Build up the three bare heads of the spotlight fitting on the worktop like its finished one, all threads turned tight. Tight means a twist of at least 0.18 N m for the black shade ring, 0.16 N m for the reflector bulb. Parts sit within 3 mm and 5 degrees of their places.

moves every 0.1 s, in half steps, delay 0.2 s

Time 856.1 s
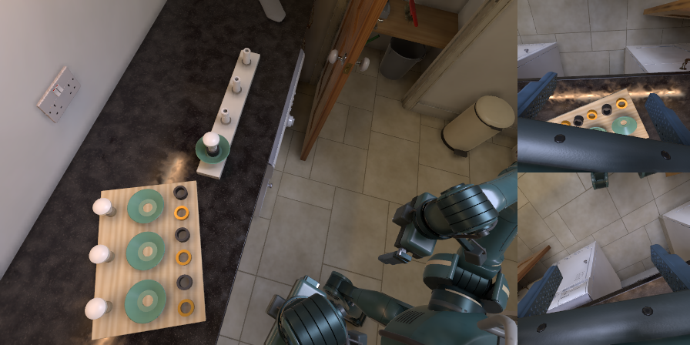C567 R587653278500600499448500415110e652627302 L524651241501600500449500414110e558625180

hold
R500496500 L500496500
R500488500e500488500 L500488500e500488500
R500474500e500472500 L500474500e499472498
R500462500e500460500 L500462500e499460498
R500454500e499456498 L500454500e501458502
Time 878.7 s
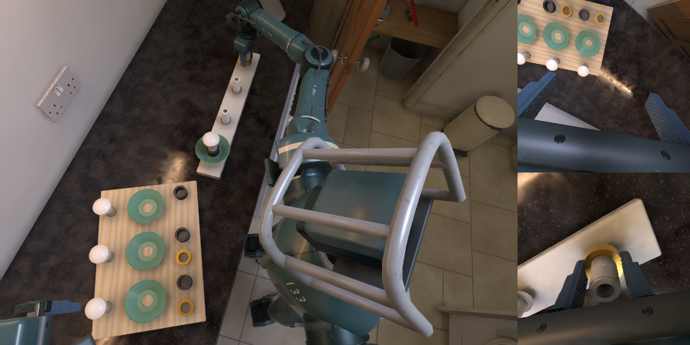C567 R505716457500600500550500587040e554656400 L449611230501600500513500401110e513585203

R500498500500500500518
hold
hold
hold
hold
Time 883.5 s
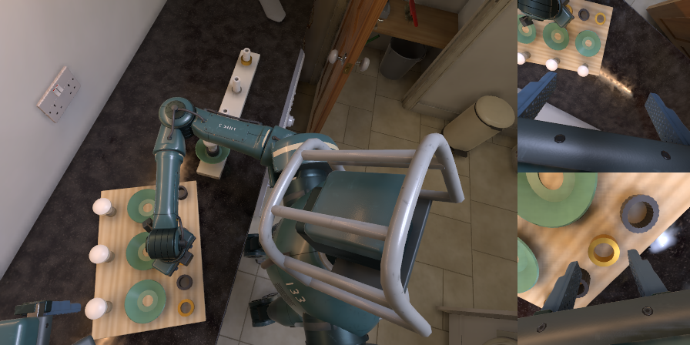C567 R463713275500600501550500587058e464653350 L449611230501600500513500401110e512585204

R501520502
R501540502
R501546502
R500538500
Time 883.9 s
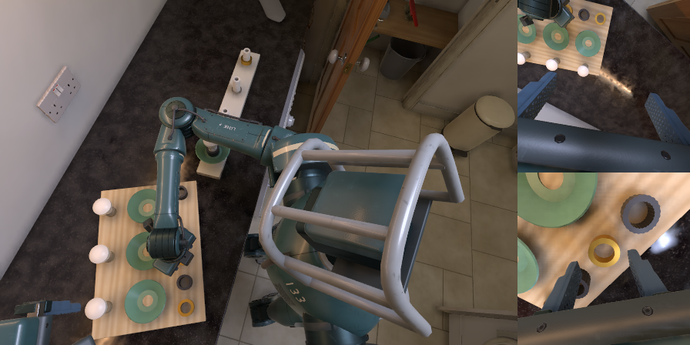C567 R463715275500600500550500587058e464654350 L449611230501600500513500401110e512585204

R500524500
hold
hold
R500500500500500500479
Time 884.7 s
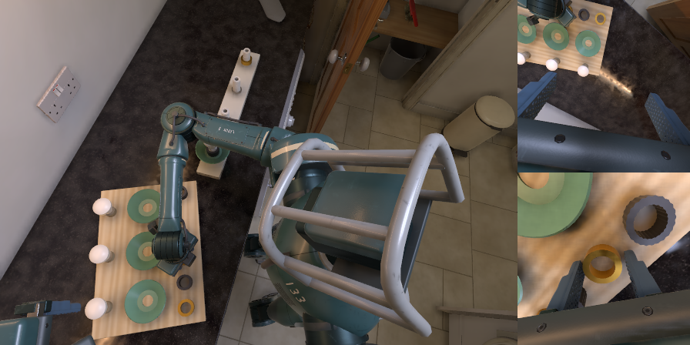C567 R463723275500600500550500587046e464658350 L449611230501600500513500401110e512585204

hold
R500500500500500500493
R500500500500500500504
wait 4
R499476503
R498450508500502500500
R491424530500506500500
R487414555500510500500
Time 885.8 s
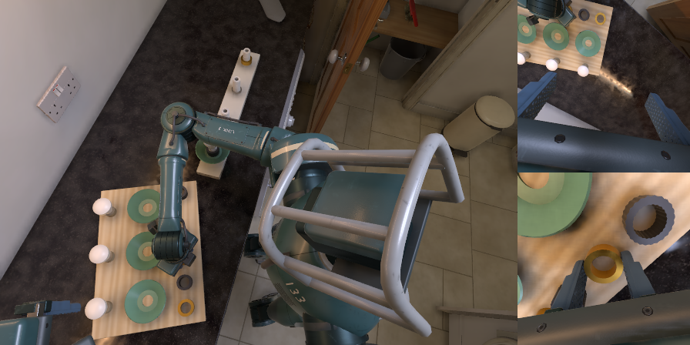C567 R463723275500600500550500587043e464658350 L449611230501600500513500401110e512585204

R481426583500514500500
R481450604502518499500
R482470617502522499500e564484597
R485478622502522499500e575488596
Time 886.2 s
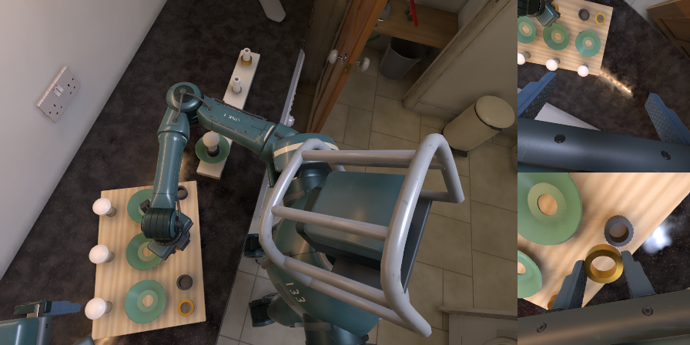C567 R460705286499600500556501583043e469650361 L449611230501600500513500401110e512585204

R490480628502522499500
R496482630502522499500
R501480632503522501500
R504480630503520501500
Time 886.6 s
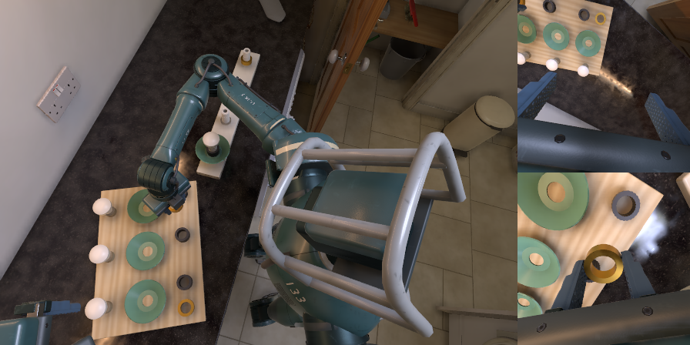C567 R457699311500600499568500573043e485648382 L449611230501600500513500401110e513585203

R510480631503520501500
R515480633502522499500
R522480633502522499500
R528482631502522499500
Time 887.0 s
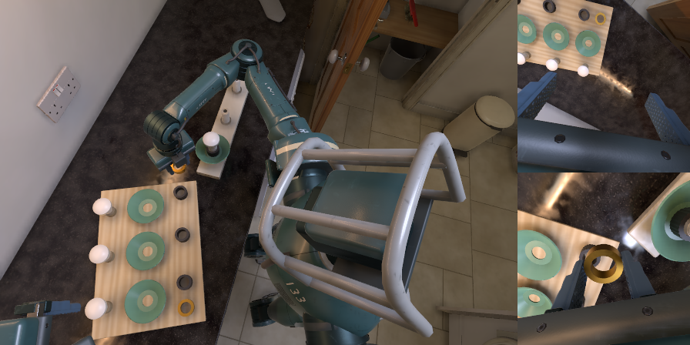C567 R458695339500600500578500562043e507649396 L449611230501600500513500401110e513585203

R533480632502522499500
R538480629502522499500e590514510
R544480626503522501500e583518503
R549480624502522499500e572516498
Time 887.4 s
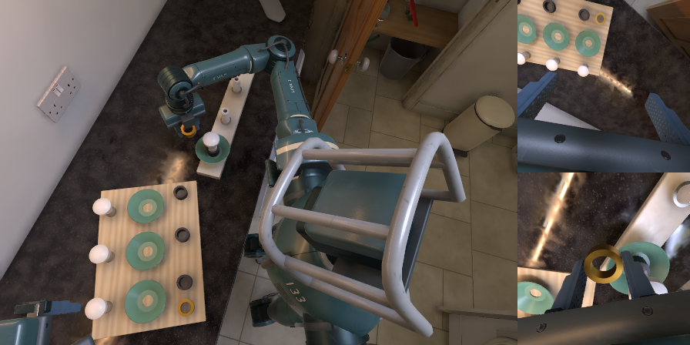C567 R463692363500600499587500550043e529651402 L449611230501600500513500401110e513585203

R554478621502522499500
R559482616502520499500e565492494
R561486612502520499500e565470490 Le501498497
R561494604502520499500e563456486
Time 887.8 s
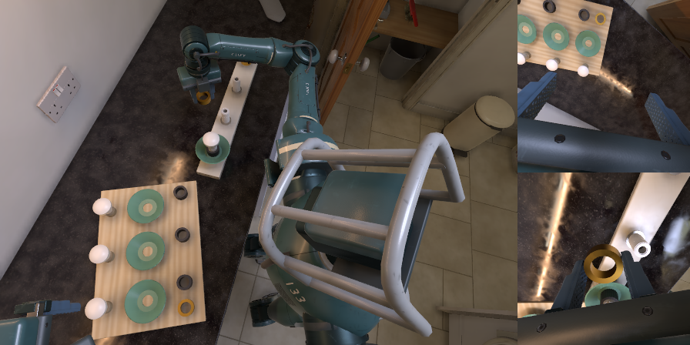C567 R472688390500600499593500536043e545654402 L449611230501600500513500401110e512585204

R551520581502516499500e548470488
R539546559502512499500e537484489
R522556531e519496494
R508550511e510500497
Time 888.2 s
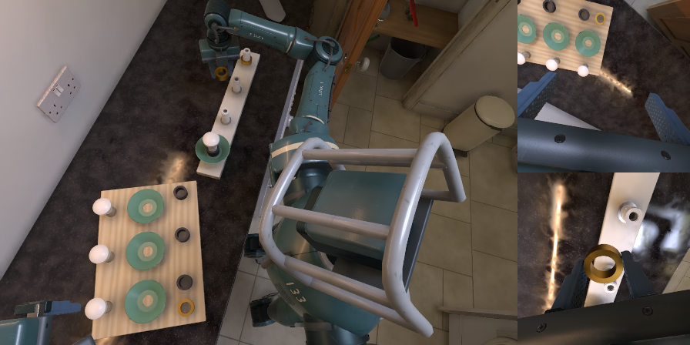C567 R485686413500600499598500521043e558648400 L449611230501600500513500401110e512585203

R500528500e506506499
Re500502500
hold
hold
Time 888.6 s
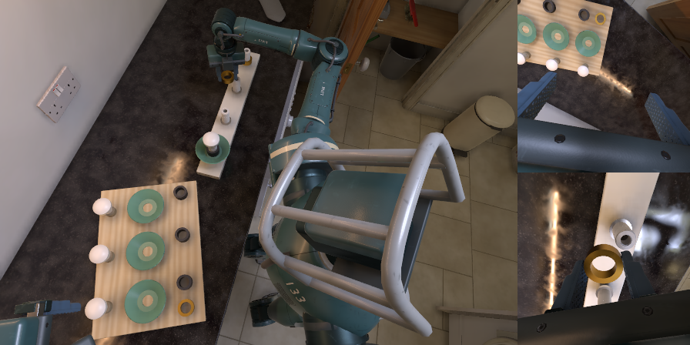C567 R489698419500600500598500517043e561647399 L449611230501600500513500401110e512585203

hold
hold
R513504507
R525508516
R535512522
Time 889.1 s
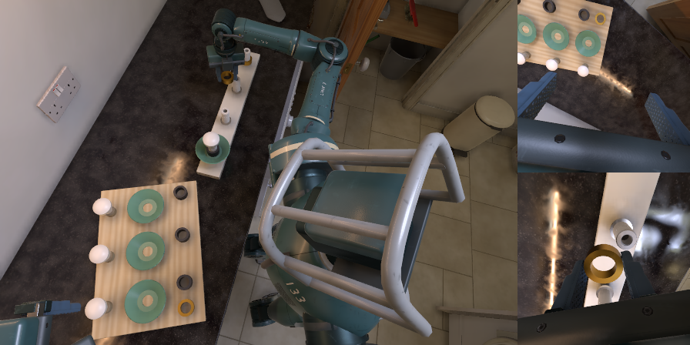C567 R489698418500600500598500517043e561647399 L449611230501600500513500401110e512585203

R537512521
R524512514
R510510506
R503510501
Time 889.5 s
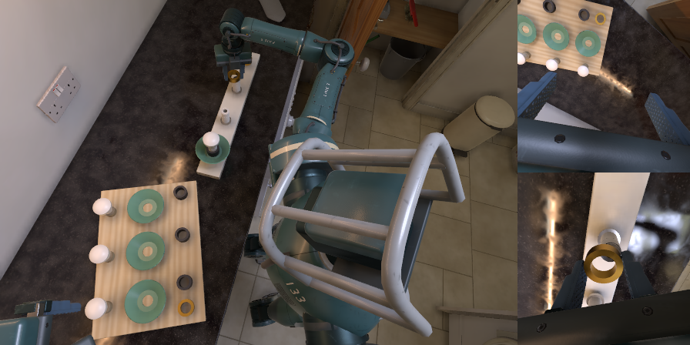C567 R495700422500600499598500517043e566647397 L449611230501600500513500401110e512585203

R500510500
R500512500
R500512500
hold
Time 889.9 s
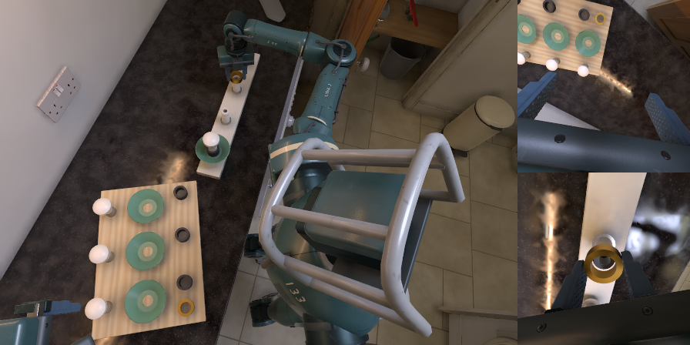C567 R496702423500600499598500517043e567647397 L449611230501600500513500401110e512585203

R500502500
hold
hold
R502516499
R502532499e500508500
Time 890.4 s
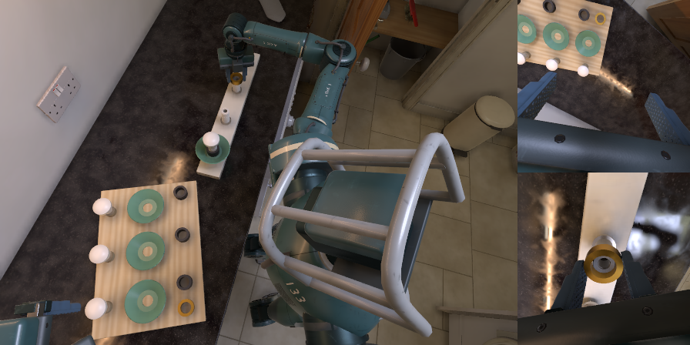C567 R496704423500600500599500517043e567647397 L449611230501600500513500401110e512585203

R500542500e500512500 Le500498500
R500544500
R500536500
R502528499
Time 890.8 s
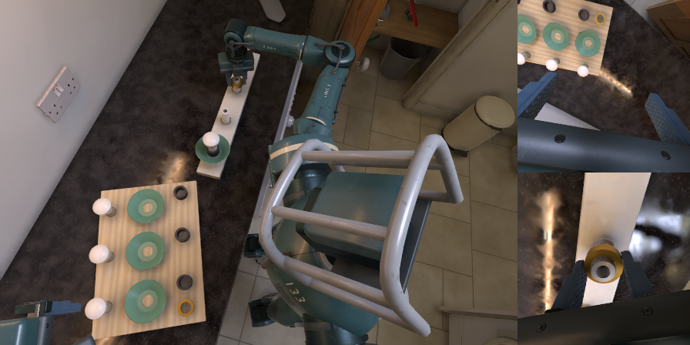C567 R497710423500600499599500517043e567648397 L449611230501600500513500401110e512586204

R500514500
hold
hold
hold
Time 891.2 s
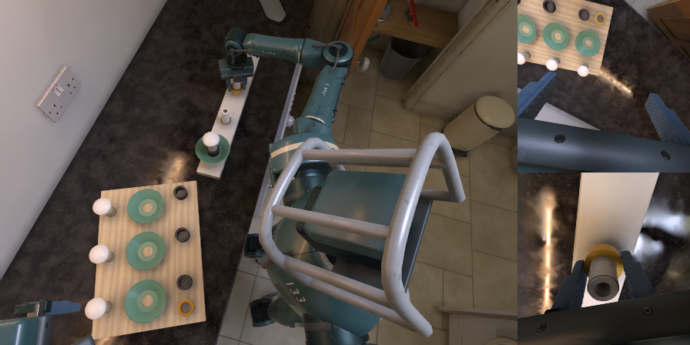C567 R497716423500600500599500517043e566649397 L449611230501600500513500401110e512585203

R500502500502500499515
hold
hold
hold
hold
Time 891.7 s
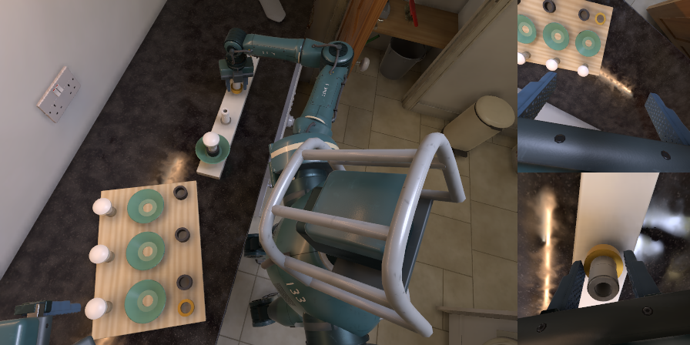C567 R497716423500600500599500517053e566648397 L449611230501600500513500401110e512585203

hold
R500476500
R500448500
R499416498e504494498
R495394496e502496499
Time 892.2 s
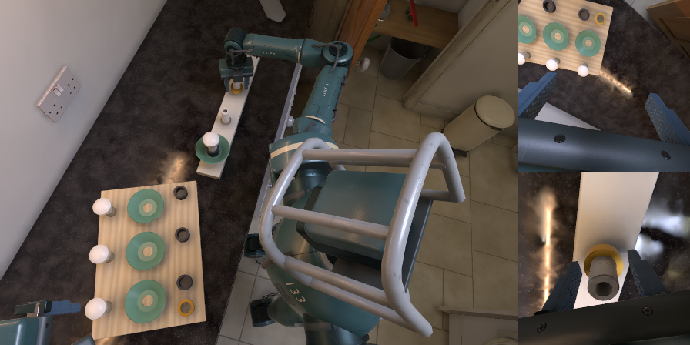C567 R497714423500600500599500517058e566648397 L449611230501600500513500401110e512585203

R489382488498498501500
R479384475498496501500e478466505
R462404455500492500500e471450505
R445426432500488500500e460448506
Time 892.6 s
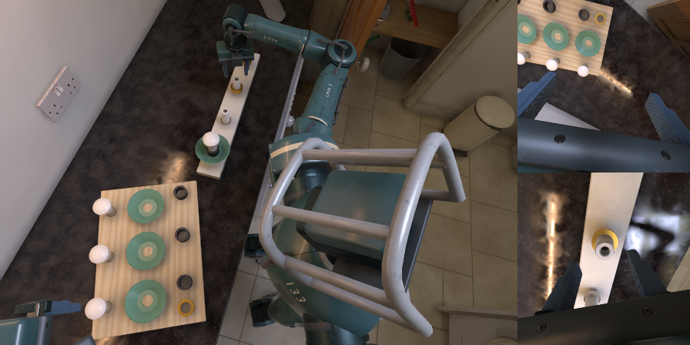C567 R496693422500600500598500518058e566646397 L449611230501600500513500401110e512585203

R433458411500484500500e451470511
R430488401497484499500
R432510396498484501500
R435522392498484501500
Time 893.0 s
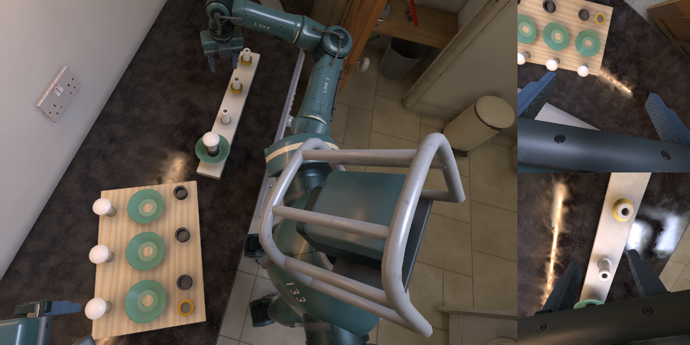C567 R486677409500600501597500526058e558637398 L449611230501600500513500401110e512585203

R439526388498484501500
R444528385498484501500
R449528382498484501500
R452528378498484501500
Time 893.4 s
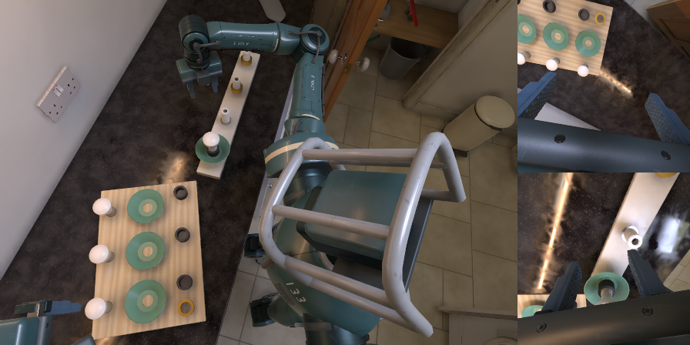C567 R474679389500600500593500536058e544641401 L449611230501600500513500401110e513585203

R457526375498484501500
R461526373498484501500
R467526372498484501500e384550463
R471526368497484499500e384544449
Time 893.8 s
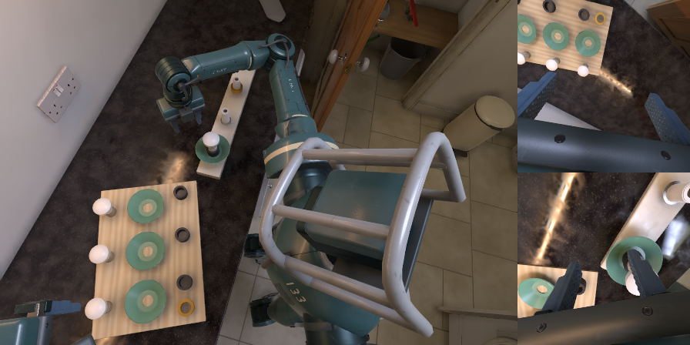C567 R462686360500600500588500548058e522651401 L449611230501600500513500401110e513585203

R476526367498484501500e391534441
R482526366498484501500e399512436
R488526365498482501500e404494429
R493524365497482499500e411484423
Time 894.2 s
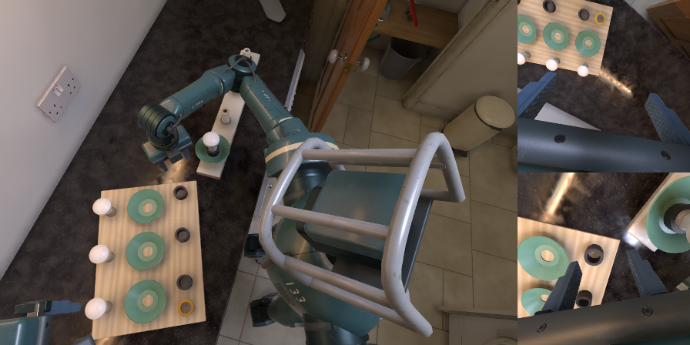C567 R456691333500600500581500558058e497661391 L449611230501600500513500401110e512585203

R497524369497484499500e418490412
R502526369498484501500e424506402
R508526368498484501500e431510394
R513526370497484499500
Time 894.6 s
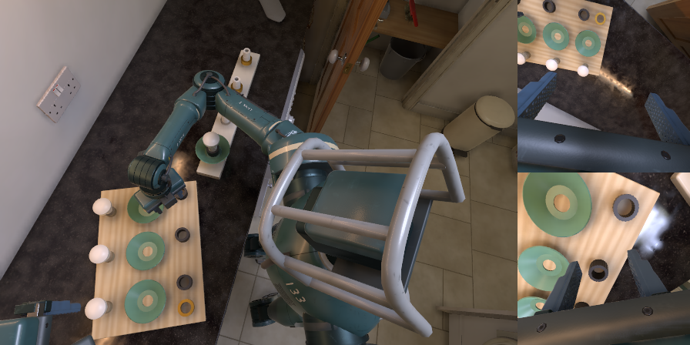C567 R454696305500600501573499568058e478659374 L449611230501600500513500401110e512585203

R519524371497484499500
R525526375497482499500
R529526377498482501500
R533526380498484501500
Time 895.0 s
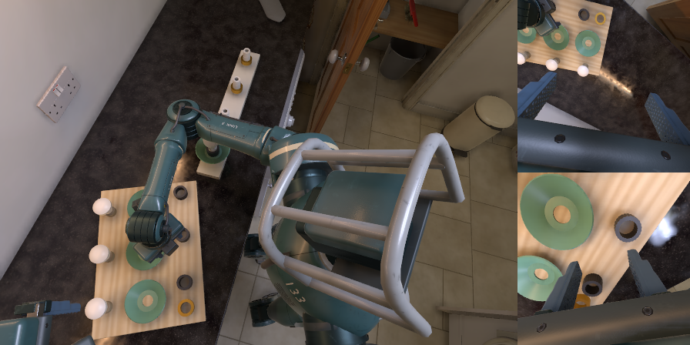C567 R457702277500600500565500576058e465661351 L449611230501600500513500401110e512585204

R535526385500484500500
R537528396499484498500
R527530428498490501500
R516532462498494501500
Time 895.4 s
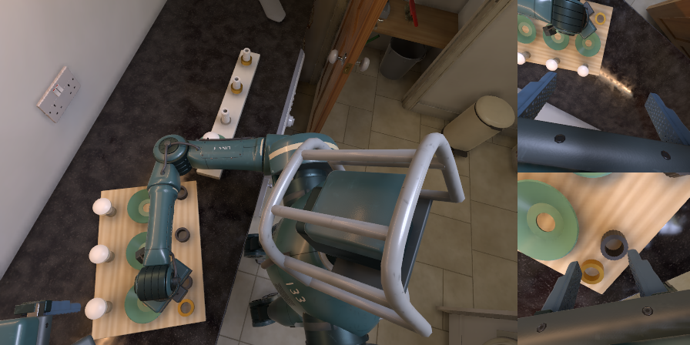C567 R463708252500600501555499584058e461664326 L449611230501600500513500401110e512585204

R506522485
hold
hold
hold
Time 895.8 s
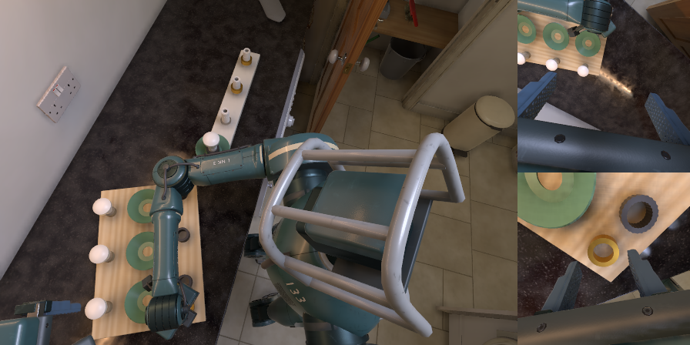C567 R467713242500600501550500587058e462667316 L449611230501600500513500401110e512585204

R501520502
R501540502
R499546503
R498538501
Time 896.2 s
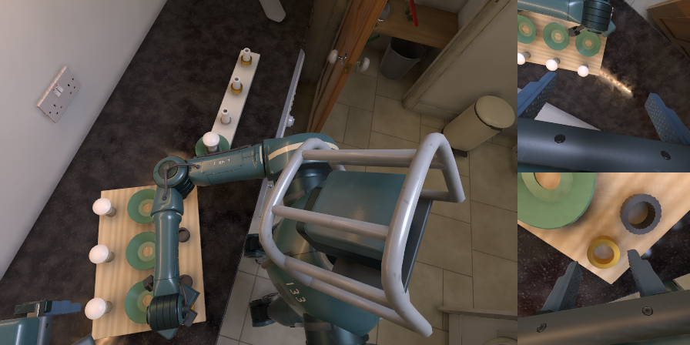C567 R467716242500600500550500587058e462667316 L449611230501600500513500401110e512585204

R500522500
hold
hold
R500500500500500500479
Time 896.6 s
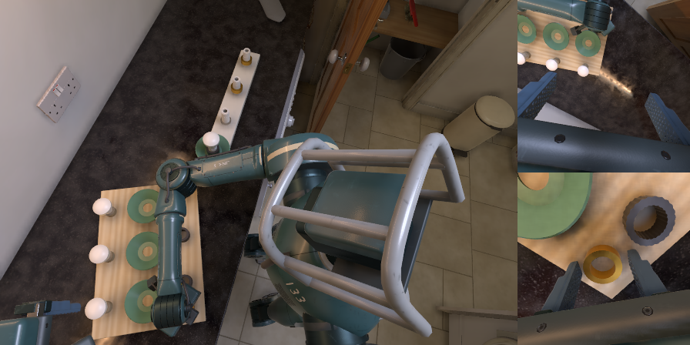C567 R467723242500600500550500587058e463671317 L449611230501600500513500401110e512585204

hold
hold
hold
hold
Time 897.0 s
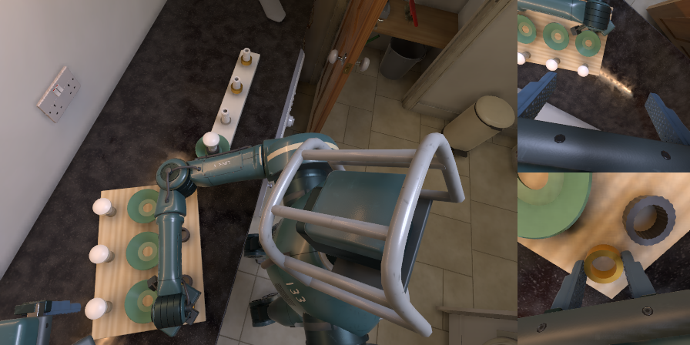C567 R467723242500600500550500587043e463671317 L449611230501600500513500401110e512585204

R500500500500500500493
R500500500500500500504
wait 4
R497478504
R494454510500502500500
R482432535500504500500
R471424564500506500500
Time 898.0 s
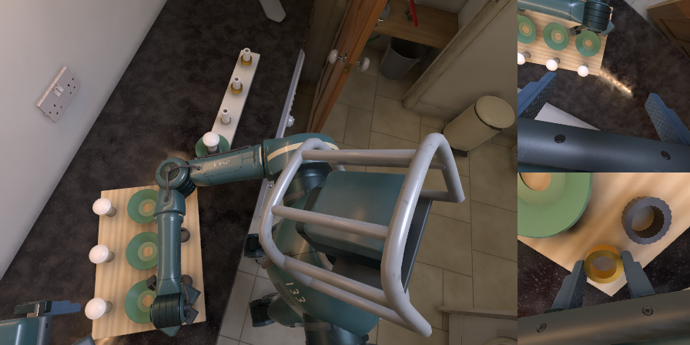C567 R467720242500600500550500587043e463671317 L449611230501600500513500401110e512585204

R460436594500510500500
R459456613500512500500
R462468623500512500500
R469472626502512499500
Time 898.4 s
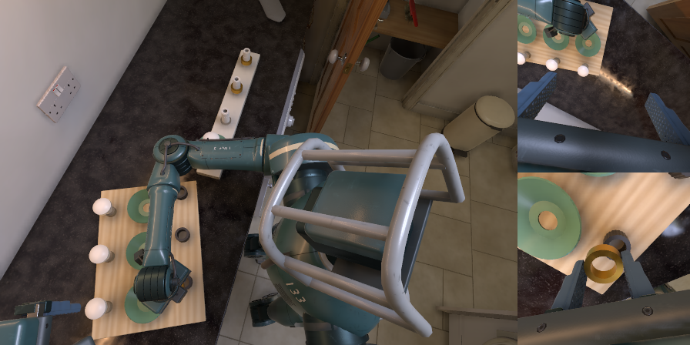C567 R462707254500600500554500584043e461664329 L449611230501600500513500401110e512585203

R473472631502512499500
R481472629503512501500
R489472631503512501500
R494472631502512499500
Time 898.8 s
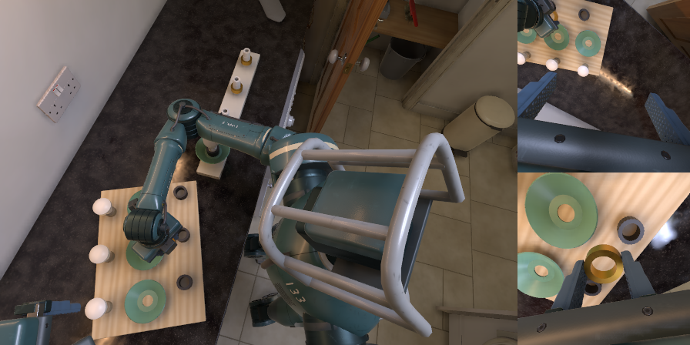C567 R454700284500600499562501578043e466661354 L449611230501600500513500401110e512585203

R502472629502512499500
R510472627502512499500
R516472626503512501500
R521472623503512501500
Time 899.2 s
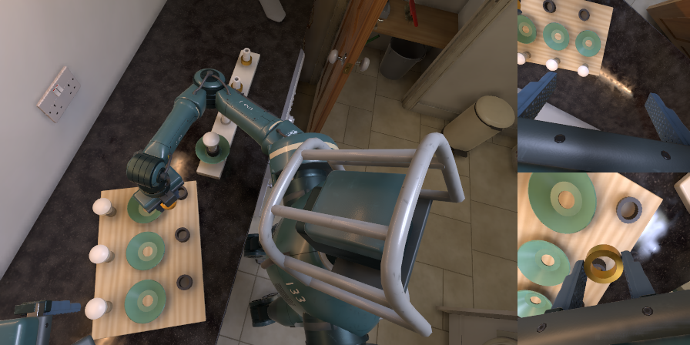C567 R454694312500600500569500572043e480658377 L449611230501600500513500401110e512585203

R526472620502512499500
R533472619502514499500
R541472617502512499500
R545470612502512499500
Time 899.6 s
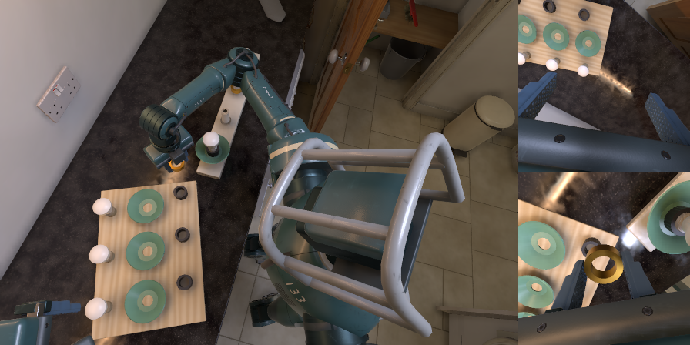C567 R459688337500600500575500566043e501654393 L449611230501600500513500401110e512585203

R549470607502512499500
R551472602502512499500
R554478596502512499500
R557488588502512499500e597494502
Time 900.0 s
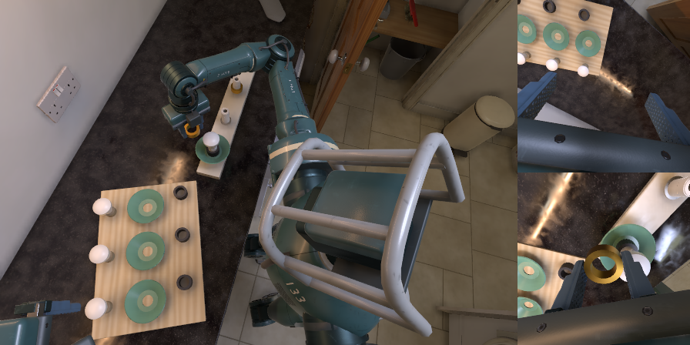C567 R469682361500600500581500559043e525650401 L449611230501600500513500401110e512585203

R553510576502512499500e591498496
R545536562502510499500e582500492
R531558540
R518568520
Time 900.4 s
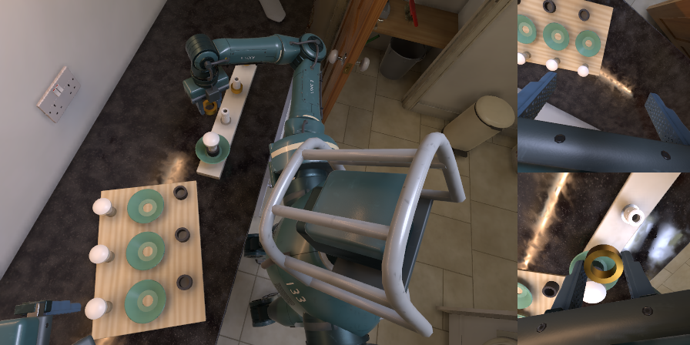C567 R480682378500600500586500552043e546648402 L449611230501600500513500401110e512585203

R507562510
R502548504
R500526500
hold
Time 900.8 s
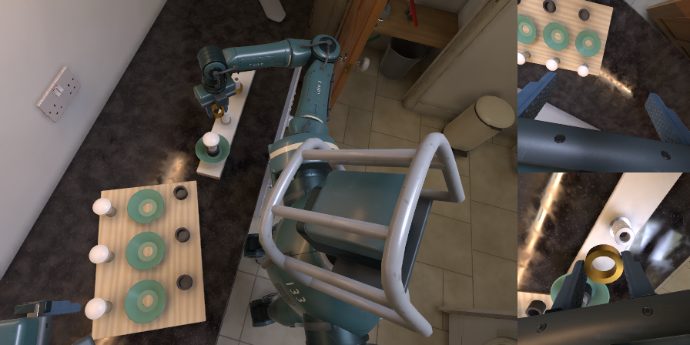C567 R483696382500600500586500550043e556647400 L449611230501600500513500401110e512585203

R500500500
hold
R501500502
R508502511
R517506523
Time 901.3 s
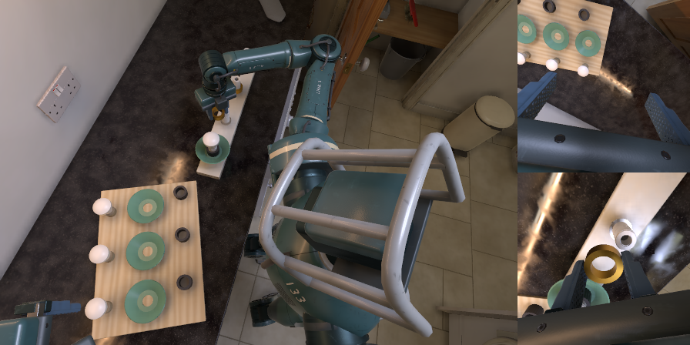C567 R483698382500600500586500550043e556647400 L449611230501600500513500401110e512585203

R523508531
R524510532
R517510523
R507510510
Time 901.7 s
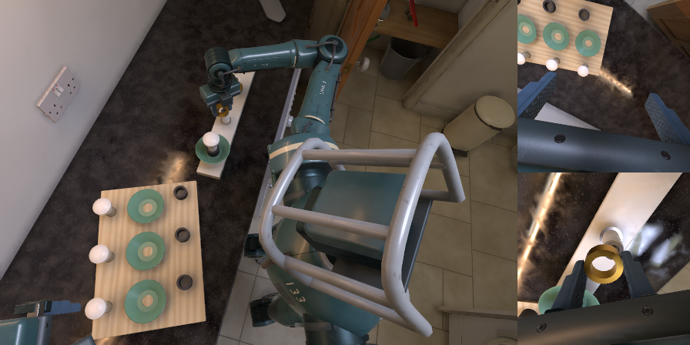C567 R487699387500600500586500550043e560646399 L449611230501600500513500401110e512585203

R504510503
R500512500
R500512500
R500512500
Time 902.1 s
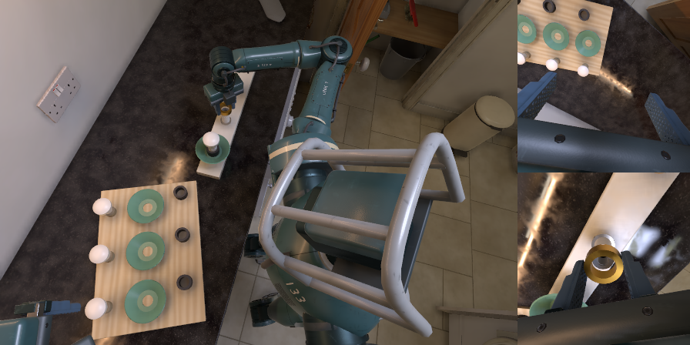C567 R489702389500600500587500550043e563645398 L449611230501600500513500401110e512585203

hold
hold
hold
R497516499e496510502
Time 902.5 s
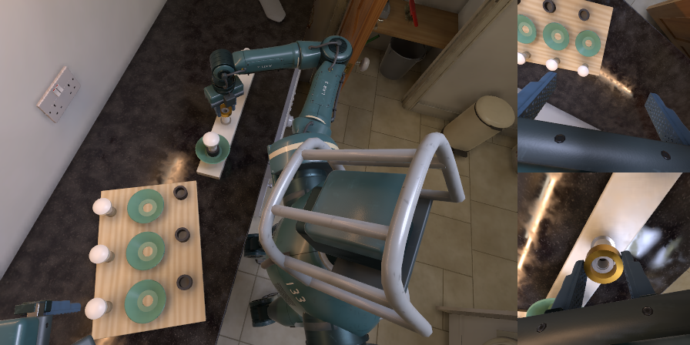C567 R489704389500600500587500550043e563645398 L449611230501600500513500401110e512585203

R497532499
R499542498
R502544499
R500540500
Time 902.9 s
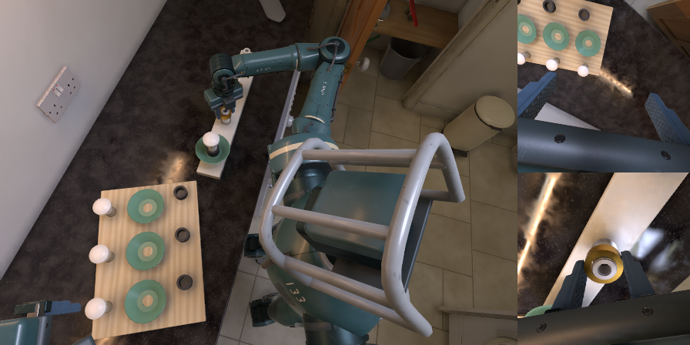C567 R488708389500600500587500550043e563646398 L449611230501600500513500401110e512585203

R500528500
R500514500
hold
hold
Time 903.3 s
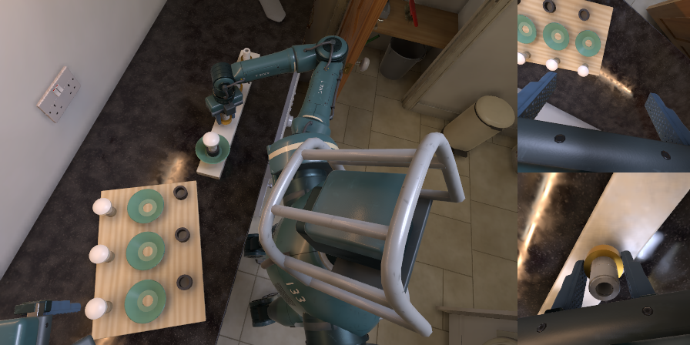C567 R488715389500600500587500550043e562646398 L449611230501600500513500401110e512585203

R500500500500500500515
hold
hold
hold
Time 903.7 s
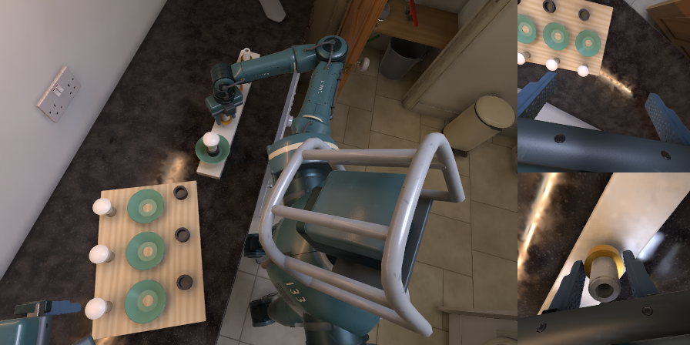C567 R488716389500600500587500550052e562646398 L449611230501600500513500401110e512585203

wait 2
R500478500
R500452500
R497418495e504504498
R489404488500498500508e490506503
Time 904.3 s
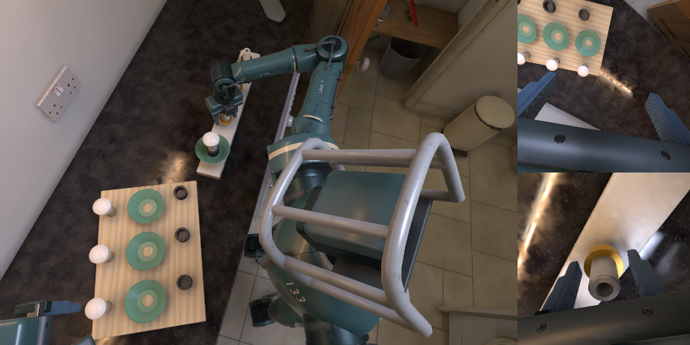C567 R488714389500600500587500550058e562646398 L449611230501600500513500401110e512585203

R464430458500488500500e453508514
R436470428500480500512e412512523
R418502408500474500500
R418514403497474499507
